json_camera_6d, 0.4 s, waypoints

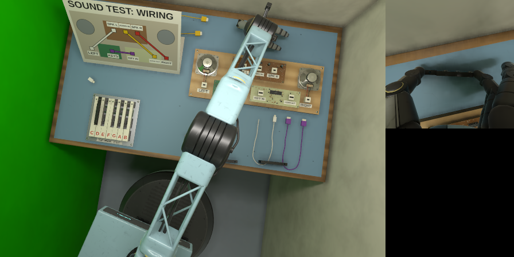R 273 -414 1200, 16 -32 94, 92 39 -2, 116, tips 0 -72 176, 30 117 163, 0 67 178, -30 113 166. Base. Camera 1205, -1 -7 -100
{"arm": {"position": [0.273, -0.414, 1.200], "rotation": [0.359, -0.864, -0.353, 0.919, 0.392, -0.025], "gripper": 0.116, "thumb": [0.000, -0.072, 0.176], "index": [0.030, 0.117, 0.163], "middle": [0.000, 0.067, 0.178], "ring": [-0.030, 0.113, 0.166]}, "base": [0.000, 0.000, 0.000]}

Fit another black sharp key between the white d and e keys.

{"arm": {"position": [0.263, -0.411, 1.180], "rotation": [0.370, -0.859, -0.355, 0.915, 0.402, -0.019], "gripper": 0.101, "thumb": [0.000, -0.070, 0.176], "index": [0.030, 0.115, 0.164], "middle": [0.000, 0.064, 0.179], "ring": [-0.030, 0.119, 0.161]}, "base": [0.000, 0.000, 0.000]}
